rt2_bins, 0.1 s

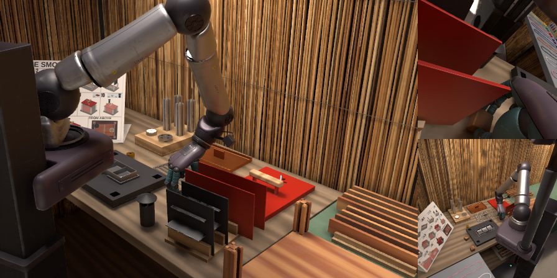R 306 -203 33, 0 0 -100, -80 60 0, 28, tips 15 24 124, 24 67 125, 7 68 125, -10 40 65, -21 40 58. Base. Camera -674 -709 654, 84 38 -39, 41 -91 2

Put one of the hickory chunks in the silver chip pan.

0 128 128 132 128 128 128 222 128 127 128 128 127 127 128 128 128 128 128 127 128 128 128 128 128 128
